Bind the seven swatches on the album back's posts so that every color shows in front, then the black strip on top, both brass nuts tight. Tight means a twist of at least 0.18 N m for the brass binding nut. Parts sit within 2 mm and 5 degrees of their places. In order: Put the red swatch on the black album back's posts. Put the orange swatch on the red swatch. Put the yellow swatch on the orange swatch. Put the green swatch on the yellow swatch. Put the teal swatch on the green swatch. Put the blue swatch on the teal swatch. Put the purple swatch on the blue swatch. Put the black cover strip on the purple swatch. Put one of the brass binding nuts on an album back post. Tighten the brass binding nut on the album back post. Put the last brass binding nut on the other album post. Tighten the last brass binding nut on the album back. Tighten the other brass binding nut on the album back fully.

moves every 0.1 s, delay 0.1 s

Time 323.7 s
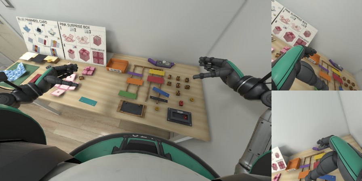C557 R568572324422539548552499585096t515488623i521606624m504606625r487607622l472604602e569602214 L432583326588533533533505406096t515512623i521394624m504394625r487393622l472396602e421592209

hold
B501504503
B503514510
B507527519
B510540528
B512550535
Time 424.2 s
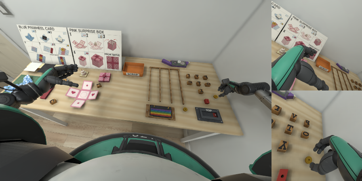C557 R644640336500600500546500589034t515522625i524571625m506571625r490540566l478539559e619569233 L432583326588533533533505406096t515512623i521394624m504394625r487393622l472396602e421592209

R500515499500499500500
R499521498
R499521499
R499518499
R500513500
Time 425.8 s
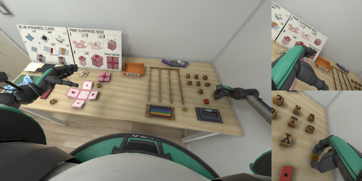C557 R643651335500600500545500589022t515528625i524566625m506566625r490540566l478539559e615574236 L432583326588533533533505406096t515512623i521394624m504394625r487393622l472396602e421592209

Rt501514496i499495499m500494498
Rt501513496i499493498m500493497r500500497l501500497
Rt501515495i499492497m500492496r500500497l501501498
Rl501501498
Rm500493497r500500497l500500498
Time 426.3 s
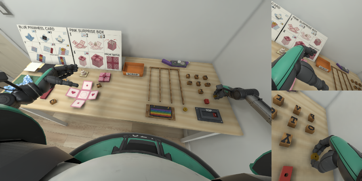C557 R643651335500600500545500589018t516531624i524565625m506565625r490540562l479539556e615574236 L432583326588533533533505406096t515512623i521394624m504394625r487393622l472396602e421592209

R500498500t501516495m500492498l500500498
R500491500t501517494i498492498m500491497r500501497l500500498
R500481500t501518494l500501498
R497465499t501517494r500501498
R493454498500497500500r500501499l500501499
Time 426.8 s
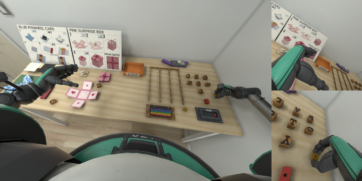C557 R643648335500600500545500589018t516532624i524565625m506565625r490540558l479540552e616572234 L432583326588533533533504406096t515512623i521394624m504394625r487393622l472396602e421592209

R479458496500481500500t501518494i499490497r500501499l500501499
R464472493499464500500t501520493i499489497m500489496r500501499
R454487491499454500500t501522491i498488496m500488495r500501499
R452495490500451500500t502523491r499502499
R450499490500450501500
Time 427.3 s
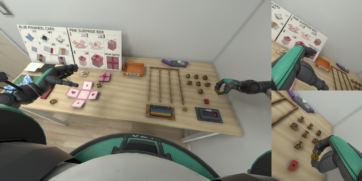C557 R630632332501600500506500600018t515532624i524564625m506565625r490542556l478542551e624559228 L432583326588533533533505406096t515512623i521394624m504394625r487393622l472396602e421592209

R450500490499450501500t502521492
R449500490499451501500
R449500490500451501500t501520493i498490497m499489496
R448500490500450501500
R449500491499450501500t501519493m500490496
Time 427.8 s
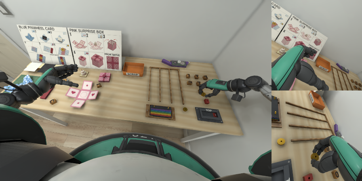C557 R605632327501600500428501569018t516532624i524564625m506565625r490543556l478542551e622564232 L432583326588533533533505406096t515512623i521394624m504394625r487393622l472396602e421592209

R449500491499450501500m500490496
R449500491499451501500t501518494i499491497
R448499490499451501500
R449499490499450500500
R449500490499450500500
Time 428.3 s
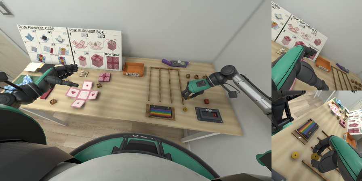C557 R579632322500600501401500490018t515532624i524564625m506565625r490543556l478542551e613572247 L432583326588533533533505406096t515512623i521394624m504394625r487393622l472396602e421592209

R449500491499450500500
R448499491499451500500e470505538
R448499491499451500500e472495540
R448499490499451500500e474485543
R449499490500451500500e472478545
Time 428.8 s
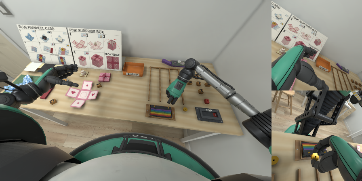C557 R553631317500600500444500417018t515532624i524564625m506565625r490543556l478542551e600575266 L432583326588533533533504406096t515512623i521394624m504394625r487393622l472396602e421592209

R450503490500452500500e466476544
R452507491499453500500e459475541
R460513492499457500500e457479534
R469516494499465500500e461489522
R483512496500479500500
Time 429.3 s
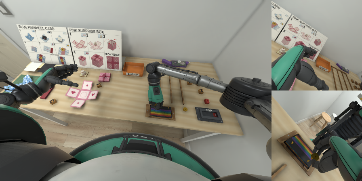C557 R529634312500600500525500403018t515532624i524564625m506565625r490543556l478542551e582563287 L432583326588533533533505406096t515512623i521394624m504394625r487393622l472396602e421592209

hold
hold
hold
R506502503
R511504506
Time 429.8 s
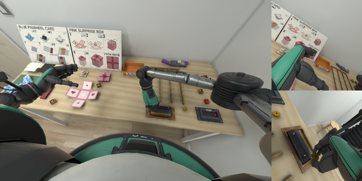C557 R525637311500600500543500410018t515532624i524564625m506565625r490543556l478542551e575563290 L432583326588533533533505406096t515512623i521394624m504394625r487393622l472396602e420592209

R514505507
R513505506
R509505503
R504505501
R500505500
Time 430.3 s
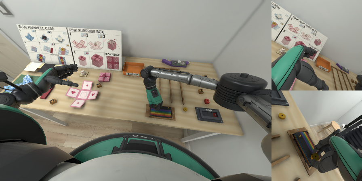C557 R530640314500600500542500409018t515532624i524564625m506565625r490543556l478542551e578563289 L432583326588533533533505406096t515512623i521394624m504394625r487393622l472396602e421592209

R499505500
R500504500
hold
hold
hold
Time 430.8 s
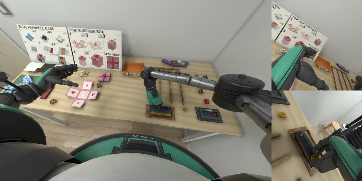C557 R531642314500600500542500409018t515532624i524564625m506565625r490543556l478542551e577564289 L432583326588533533533504406096t515512623i521394624m504394625r487393622l472396602e421592209

R500502500
R500505500500504500500t500517494m500491496
R500505499500523500500
R501502499500544501500i498492498e519507489
R502502499500556501500t501519494
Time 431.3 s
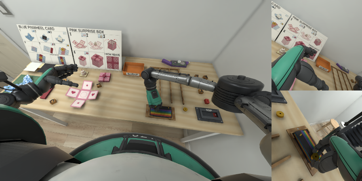C557 R531643314500600500531500405018t515531624i524563624m506564624r490543556l478542551e578565288 L432583326588533533533505406096t515512623i521394624m504394625r487393622l472396602e421592209

R502502500500559501500t502521492i498491497m500490496
R501502499500560500500t502522492i498490497e540507473
R501502500501560500500
R501502500501559501500
R502502500501559501500
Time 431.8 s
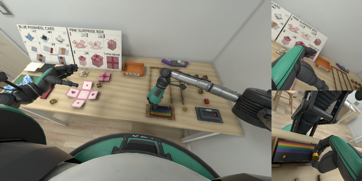C557 R531643314501600500436501423017t515532624i524563624m506564624r490543556l478542551e595568277 L432583326588533533533505406096t515512623i521394624m504394625r487393622l472396602e421592209

R502502500501560501500e537495461
R502502500501559500500
R502502499501556500500
R501502499501552501500e515509463
R501502499501549501500e505523458
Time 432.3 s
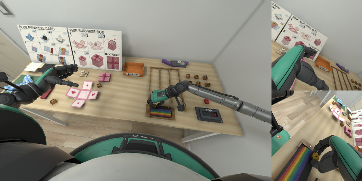C557 R531643314501600500401501514017t515532623i524564625m506565624r490543556l478542551e612567259 L432583326588533533533505406096t515512623i521394624m504394625r487393622l472396602e421592209

R501502499501548501500
R500502499500549500500
R500502499500553499500t502520493
R500502499501557499500
R500502499501560499500
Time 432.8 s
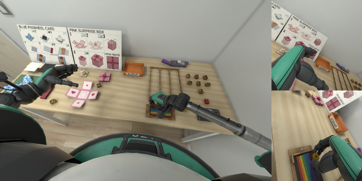C557 R530643313500600499447501585017t514532623i524564625m506565624r490543556l478542551e609579241 L432583326588533533533505406096t515512623i521394624m504394625r487393622l472396602e421592209

R501502499501560499500
R501502499501560499500
R501502499500560499500
R501502499500560499500e433524505
R501502498500555499500
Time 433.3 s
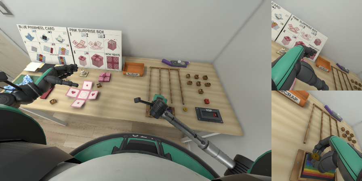C557 R530643314499600500546500589017t515532623i524564625m506565624r490543556l478542551e583599234 L432583326588533533533505406096t515512623i521394624m504394625r487393622l472396602e421592209

R501502497500534499500
R501502497499514499500
hold
Rt501519493
Rt501514496i498492498m500493498
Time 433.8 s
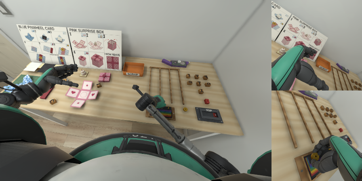C557 R530643314500600500584500554017t516532623i524564625m506565624r490543556l478542551e566603236 L432583325588533533533504406096t515512623i521394624m504394625r487393622l472396602e421592209

R500500499t500504499i500498499m500498499
R500499499499495500500t499500500i500501500m500501500
R501499500499474500500t499499500i500501500m500501500
R501499501500453500500t499498500i500501500m500502500e554488494
R502499500500442500500t499498500i500502500m500502500
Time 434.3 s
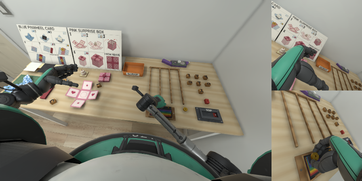C557 R530643314500600500576500565021t516530624i524566625m506566624r490543556l478542551e570602235 L432583325588533533533504406096t515512623i521394624m504394625r487393622l472396602e421592209

R502500499500440500500t499497500i500503500m500503500
R502500499500440500500t500497500m500502500e563464504
R501500499499440501500t500496500m500501500r500498502l500499502
R501499500499440501500i500501500r500499504l500499503
R502499501499441501500t500497500i500501500m501501500r500498507l501497504
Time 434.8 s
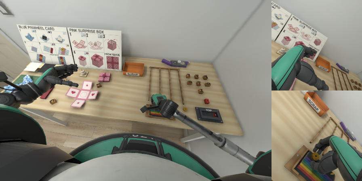C557 R530643313502600500482501598028t515526624i524569625m506570624r490543556l478541551e601588236 L432583326588533533533505406096t515512623i521394624m504394625r487393622l472396602e421592209

R502498501500446502500i500501500l501499505
R502498502500450502500r500500503
R502498502499453501500m500500501r500500502l500500503e507474533
R502498502499454501500r500500502
R501499502499453501500l500500502
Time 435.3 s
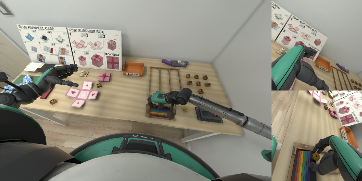C557 R531643313502600501410501543032t515523624i524570625m506571625r490541563l478539558e613571251 L432583326588533533533505406096t515512623i521394624m504394625r487393622l472396602e421592209

R500499501499448501500r500500502l501500501
R499499501499443501500r500499501
R499499501499441501500
R499499501499440500500
R499498501499440499500
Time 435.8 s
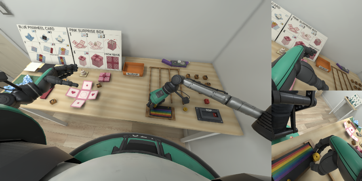C557 R531643313499600501411500454032t515523624i524570625m506570625r490540566l479539559e603571267 L432583326588533533533505406096t515512623i521394624m504394625r487393622l472396602e421592209

R499498500499439499500e459490539
R500499501499439499500
R500499502500440499500e463487529
R499498501500440499500
R499498501500444498500
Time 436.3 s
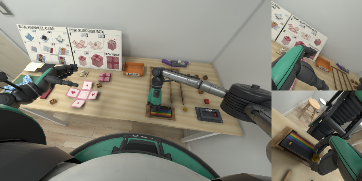C557 R531644313498600500497500400032t515523624i524570625m506570625r490540566l479539559e584567284 L432583325588533533533504406096t515512623i521394624m504394625r487393622l472396602e421592209

R499498501499463498500
hold
R501499500500497499500
hold
hold
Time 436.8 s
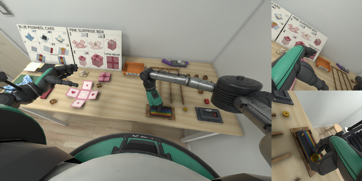C557 R531643314500600499548500413032t515523624i524570625m506570625r490540566l479539559e577565288 L432583325588533533533505406096t515512623i521394624m504394625r487393622l472396602e421592209

R500499501t500502501i500498501m500497500
Rt500504501i500496501m500495500
Rt500504500i500495500m500495500
Rt500506500i500495500m500496500
Rt500509498i499494499m500496499
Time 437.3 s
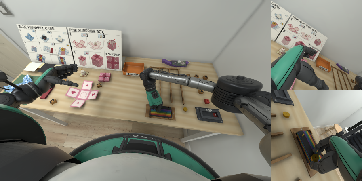C557 R531643314500600500549500413025t515526625i524567626m506566626r490540566l479539559e577565288 L432583325588533533533505406096t515512623i521394624m504394625r487393622l472396602e421592209

R500500500500504500500t501518494i499491497m500492496r500500497l500500498
R500501499500523500500t501516495i499494497l501500497
R501501499501545500500t502514496i499494498m500493497r500500497e518506489
R502502499501557501500t502514496m499492497r500500497l501501497
R502502499500560501500t502518495i498492498m499490497
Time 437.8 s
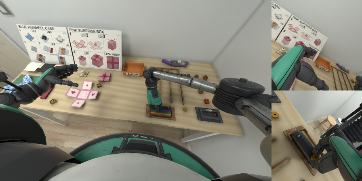C557 R531643314500600500520500402019t515530624i524563625m507564625r490540563l479539557e580566286 L432583325588533533533504406096t515512623i521394624m504394625r487393622l472396602e421592209

R501502499500560501500t502520494i498491498r500500497l500500498e538508474
R501502499500560500500t503520494r500501497l500500498
R501502499501560501500t503518495l500500498
R501502499501560501500t502515496i499493498m500492498r500501498l500501498
R501502499501560501500t501513496i499494498m500493498r500501498e538497460
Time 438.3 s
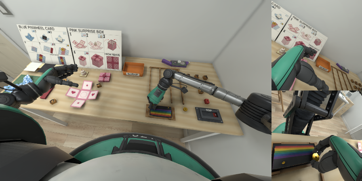C557 R531643314500600500425500434018t515530624i523562625m506564625r490541559l479540553e598570273 L432583326588533533533505406096t515512623i521394624m504394625r487393622l472396602e421592209

R501502500501560500500t501510497i499495498m500494498l500501499
R501502500501557500500t501508498i499496499m500495498r500501499l500501499
R500502499501554501500r500501499e516509460
R501502499501551501500t501509498i499494499m500494498e505522456
R501502499501550501500r499501499
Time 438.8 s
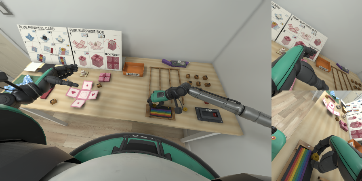C557 R530643313501600500404501529019t515530624i524563625m506565625r490542557l478541551e612570254 L432583326588533533533505406096t515512623i521394624m504394625r487393622l472396602e421592209

R501502499501550500500
R500502499501554499500t501508498i499495498m500495498
R500502500501558499500t501507498
R500501500501560499500
R500501500501561499500t501509498m500493498
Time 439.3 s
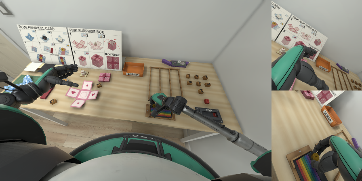C557 R530643313500600500465500594019t515530624i524563625m506565625r489543556l478542551e605585237 L432583326588533533533505406096t515512623i521394624m504394625r487393622l472396602e421592209

R500501500501561499500t501513496i499493498m500492497
R500500500500561499500t501515496i499492498m500491497e433530499
R500500500500560499500
R500500500500553499500t500514496m500492497
R500500499500532499500t500513496i498494498m500493498
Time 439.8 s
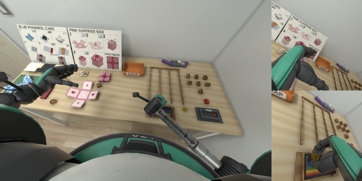C557 R530643314499600500565501576018t516530624i524562625m506564625r489543556l478542551e574602233 L432583326588533533533505406096t515512623i521394624m504394625r487393622l472396602e421592209

R500500499500512499500t501511497i498495498m500494498
Rt501510497m500494498
Ri499495499
Rt500506499i500496500m500496499
R500499499t500502500i500499500m500499500
